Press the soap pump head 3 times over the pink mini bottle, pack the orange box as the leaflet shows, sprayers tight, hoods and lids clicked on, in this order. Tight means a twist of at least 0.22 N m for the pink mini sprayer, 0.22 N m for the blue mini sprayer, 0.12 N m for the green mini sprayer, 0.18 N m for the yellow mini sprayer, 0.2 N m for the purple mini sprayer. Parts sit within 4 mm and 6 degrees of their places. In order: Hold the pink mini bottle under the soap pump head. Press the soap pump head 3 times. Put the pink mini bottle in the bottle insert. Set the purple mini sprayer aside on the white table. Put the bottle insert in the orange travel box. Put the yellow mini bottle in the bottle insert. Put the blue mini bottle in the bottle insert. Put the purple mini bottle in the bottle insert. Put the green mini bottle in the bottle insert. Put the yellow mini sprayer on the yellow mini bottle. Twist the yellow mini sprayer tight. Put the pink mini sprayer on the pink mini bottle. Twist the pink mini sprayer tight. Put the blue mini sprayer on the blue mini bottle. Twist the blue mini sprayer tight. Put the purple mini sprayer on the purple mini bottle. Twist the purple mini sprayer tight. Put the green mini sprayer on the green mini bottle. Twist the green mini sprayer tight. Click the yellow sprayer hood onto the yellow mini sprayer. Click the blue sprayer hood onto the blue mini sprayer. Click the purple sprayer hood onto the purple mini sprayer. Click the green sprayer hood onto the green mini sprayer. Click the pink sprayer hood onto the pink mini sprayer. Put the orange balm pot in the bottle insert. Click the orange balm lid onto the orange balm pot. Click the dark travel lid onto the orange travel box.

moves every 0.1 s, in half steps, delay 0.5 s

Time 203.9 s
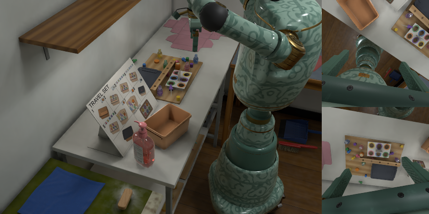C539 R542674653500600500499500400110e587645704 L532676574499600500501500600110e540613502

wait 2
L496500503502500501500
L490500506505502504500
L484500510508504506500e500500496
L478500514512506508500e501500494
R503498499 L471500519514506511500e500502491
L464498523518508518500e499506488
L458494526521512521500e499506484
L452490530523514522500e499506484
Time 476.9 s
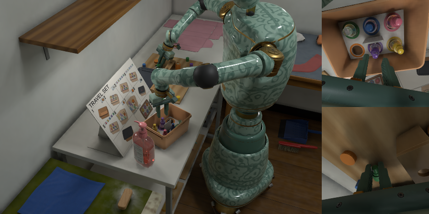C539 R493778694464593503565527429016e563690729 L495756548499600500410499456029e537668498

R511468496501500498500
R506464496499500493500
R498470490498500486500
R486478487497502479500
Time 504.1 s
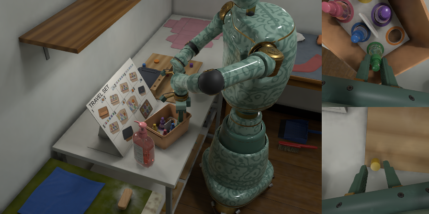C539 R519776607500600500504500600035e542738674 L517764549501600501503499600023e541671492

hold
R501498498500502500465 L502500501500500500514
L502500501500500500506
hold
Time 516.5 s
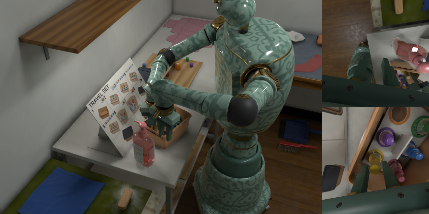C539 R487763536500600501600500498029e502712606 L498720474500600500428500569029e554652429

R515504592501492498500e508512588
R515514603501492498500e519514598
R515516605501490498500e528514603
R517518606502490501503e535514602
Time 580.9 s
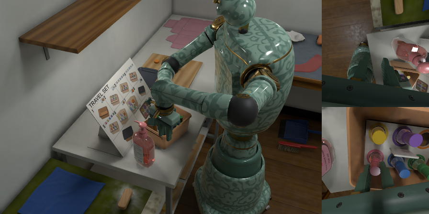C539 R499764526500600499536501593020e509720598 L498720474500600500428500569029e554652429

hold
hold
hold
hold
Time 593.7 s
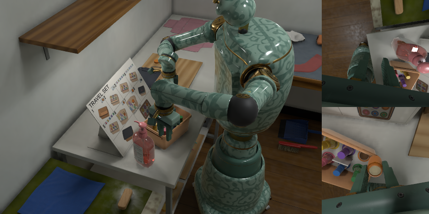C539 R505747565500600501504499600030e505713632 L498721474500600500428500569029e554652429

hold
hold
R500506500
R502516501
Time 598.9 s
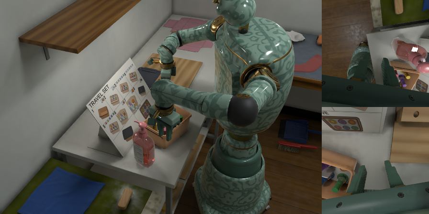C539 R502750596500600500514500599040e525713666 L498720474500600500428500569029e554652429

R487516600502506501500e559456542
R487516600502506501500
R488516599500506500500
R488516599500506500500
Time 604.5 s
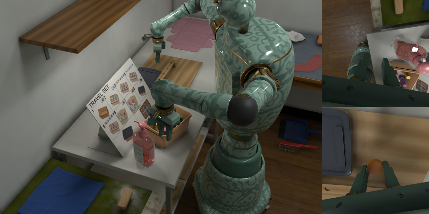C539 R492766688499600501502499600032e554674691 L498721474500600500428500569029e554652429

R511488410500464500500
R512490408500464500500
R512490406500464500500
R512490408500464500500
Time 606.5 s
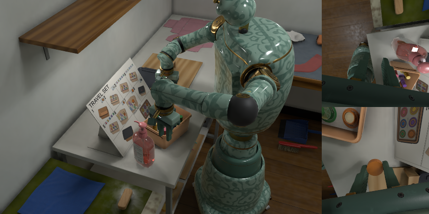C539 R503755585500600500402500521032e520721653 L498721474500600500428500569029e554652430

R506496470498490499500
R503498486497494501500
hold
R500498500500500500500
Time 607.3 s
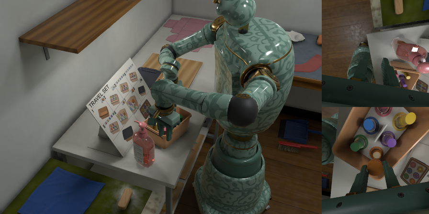C539 R506752558500600500401500484032e507718628 L498720474500600500428500569029e554652429

R497528505e510512512
R498540504499500502500e520526510
R498550504
R498554504
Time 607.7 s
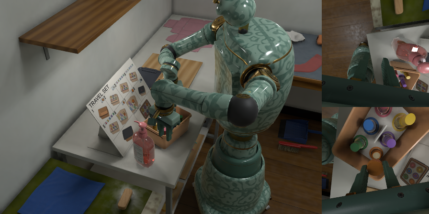C539 R506752558500600500401500485032e507718628 L498721474500600500428500569029e554652429

R499552502
R500544500
R503534499
R502528501
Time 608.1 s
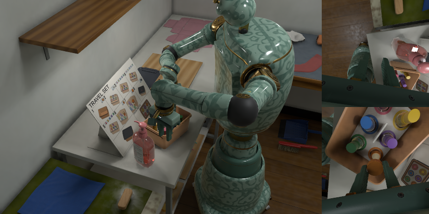C539 R506758559500600500401500484032e509721629 L498721474500600500428500569029e554652429

R500522500
R500516500
R502516501
R500516500
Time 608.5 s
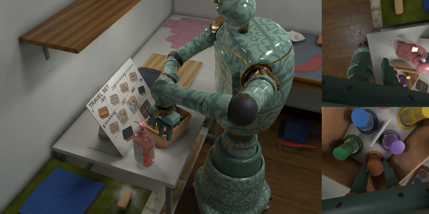C539 R506769559500600500401500484032e516730630 L498721474500600500428500569029e554652429

R500518500
hold
hold
hold
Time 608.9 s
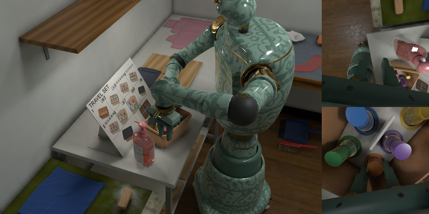C539 R506773559499600500401499484032e519732630 L498720474500600500428500569029e554652429

hold
hold
R502514501
R502512501
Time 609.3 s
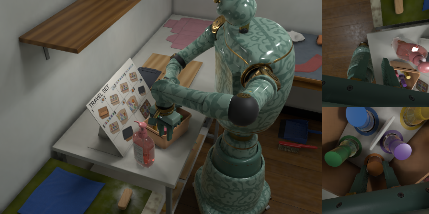C539 R506773559499600500401499484032e519732629 L498720474500600500428500569029e554652429

R502506501
R502498501
R502492501
R502486501e498498499
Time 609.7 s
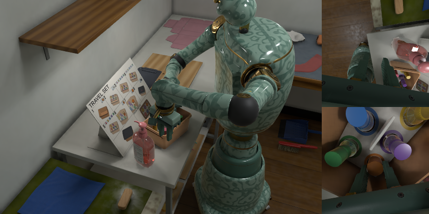C539 R506773559499600500401499484032e519732630 L498720474500600500428500569029e554652429

R500486500
R500492500
R500496500
hold
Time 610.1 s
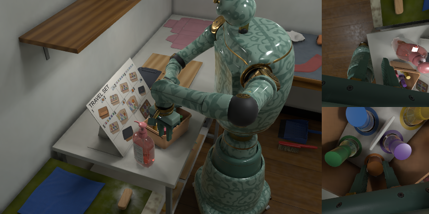C539 R506773559499600500401499484032e518732630 L498721474500600500428500569029e554652429

hold
hold
R500502500
R502504501
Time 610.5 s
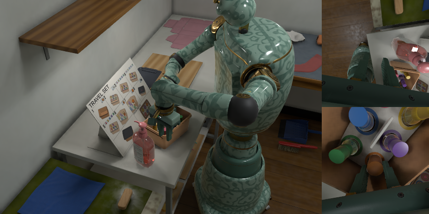C539 R506771559499600500401499484032e518732630 L498720474500600500428500569029e554652429

R502506501
R500508500
R501508498
hold
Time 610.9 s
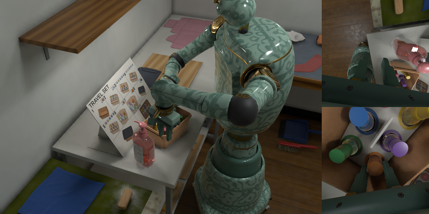C539 R506770559499600500401499484032e518732630 L498720474500600500428500569029e554652429

R502502501
R501500503498500499514
R502500501498500499507
R500500500
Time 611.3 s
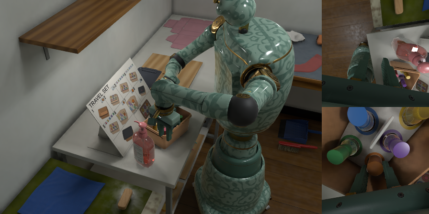C539 R506772559500600500401500484032e518732630 L498720474500600500428500569029e554652429

hold
R500498500
R502490501
R502480501
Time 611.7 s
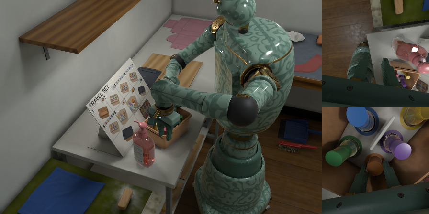C539 R506773559500600499401500484044e519733630 L498720474500600500428500569029e554652429

R500462500
R500446500502502501500
R500438496502508501500
R500438491501516498500
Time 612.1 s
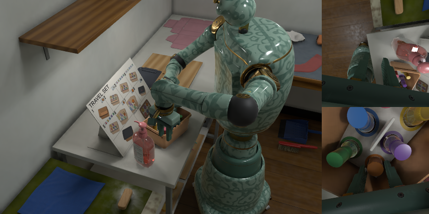C539 R506772559500600499401500484039e519732630 L498720474500600500428500569029e554652429

R497448479501532498500
R495464469501548498500e471462468
R494478457501562498500e477472460
R492488452501570498492
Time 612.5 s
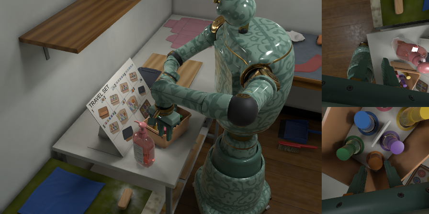C539 R506765559499600499401499485039e514727630 L498720474500600500428500569029e554652429

R491492454500568500500
R492494461500560500477
R495494473500542500500
R497496483500526500500
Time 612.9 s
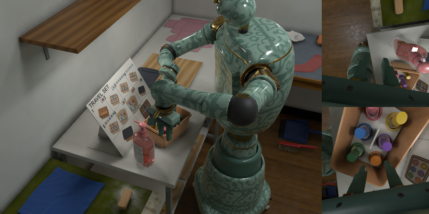C539 R505753554500600500401500515039e504715623 L498720474500600500428500569029e554652429

R501498494500512500500
R501498498497504501500
hold
hold
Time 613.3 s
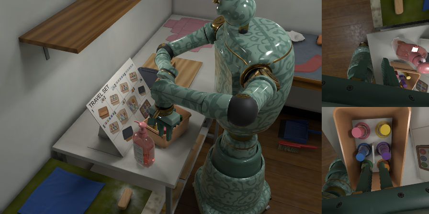C539 R503752544500600500419500558013e501709615 L498720474500600500428500569029e554652429

R502504501
R502510501
R501516503
R499522502
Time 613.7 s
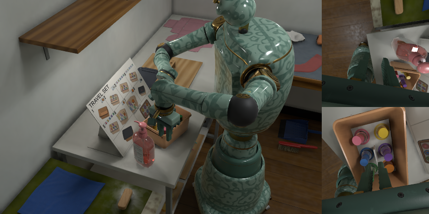C539 R502752543500600500424500565013e501709615 L498720474500600500428500569029e554652429

R500528500e513528500
R502532501e516532499
R502532501
R500530500
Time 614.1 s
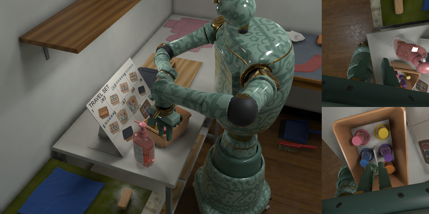C539 R503753543500600499424500565013e501710615 L498720474500600500428500569029e554652429

R500528500
R500524500
R502518501
R500510500
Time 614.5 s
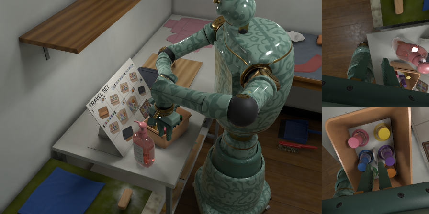C539 R503759543500600500424500565013e504715615 L498721474500600500428500569029e554652429

hold
R502500501
R502500501500500500487
hold
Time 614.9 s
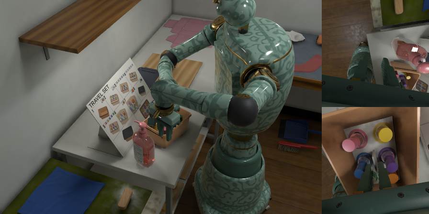C539 R502765543500600500424500565013e507720615 L498720474500600500428500569029e554652429

hold
hold
hold
R500498500
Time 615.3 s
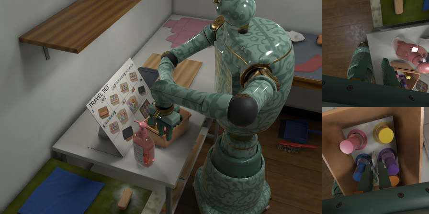C539 R502766543500600500424500565013e507721615 L498720474500600500428500569029e554652429

hold
hold
R499498502
hold
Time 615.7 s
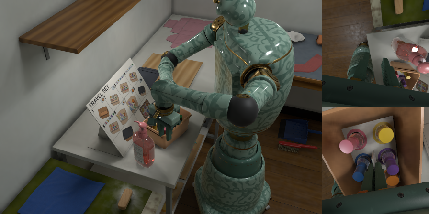C539 R502767543500600500424500565003e507721615 L498720474500600500428500569029e554652429

R499498502
R499500502
hold
hold
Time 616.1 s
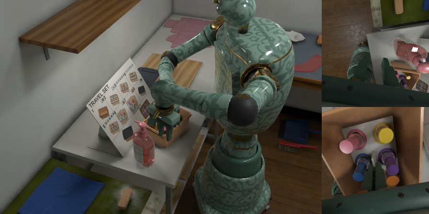C539 R502766543500600500424500565003e507721615 L498720474500600500428500569029e554652429

hold
L500492500
L500482500
R500498500 L502474501
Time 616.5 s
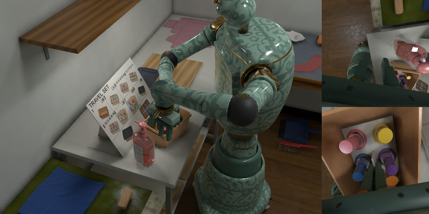C539 R502766543500600500424500565003e507721616 L498720474500600500428500569029e554652429

R498498499 L502470501
L500474500
R500500500500500500515 L500480500
R500500500500500500510 L500488500
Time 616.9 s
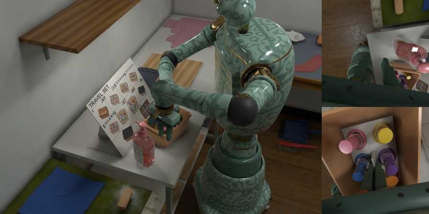C539 R502766543500600500424500565003e507721616 L498719474500600500428500569029e554651430

hold
L502500501
hold
R502492501
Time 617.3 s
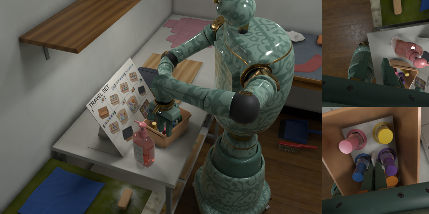C539 R502766543500600500424500565003e507721616 L498714474500600500428500569029e555649430

R502486501
R502476501
R500466504
R498458519
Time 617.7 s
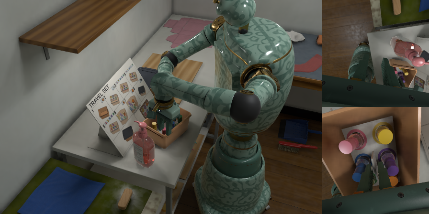C539 R502767543500600500424500565013e507721615 L498713474500600500428500569029e555649430

R496456536
R493460559e492474554
R490466575e499478571
R490472580e503478575
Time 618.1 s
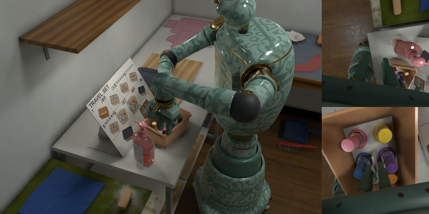C539 R502764543500600500424500565013e506719616 L498713474500600500428500569029e555649430

R490476575e506480570
R493482556
R497490534
R499496515
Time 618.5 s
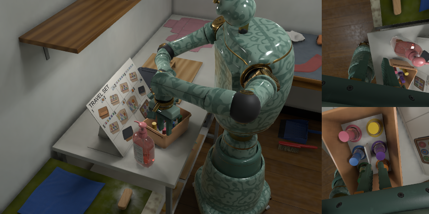C539 R500754553500600499424500565013e503711627 L498713474500600500428500569029e555649430

R499498506502500501500
hold
hold
B500500499
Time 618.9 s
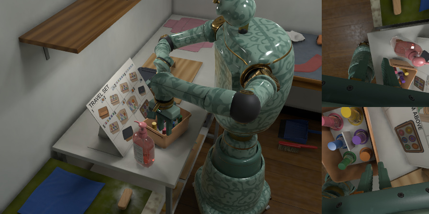C539 R499749567500600499424501565013e504708639 L498713474500600500428500569029e555649430

B500497492
B499492479
B497486465
B495481452
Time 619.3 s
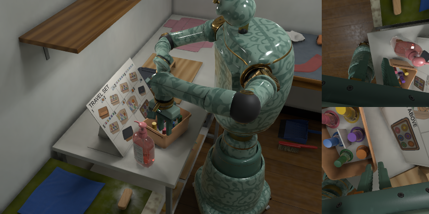C539 R498749568500600500424500565013e505708639 L498713474500600500428500569029e555649430

B495477442
B494474434
B493472429
B493472428
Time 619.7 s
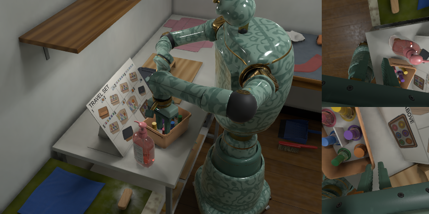C539 R499749572500600500426500567013e507708644 L496713478500600500430500571029e551649433

B493473430
B494475436
B495478445
B497483457
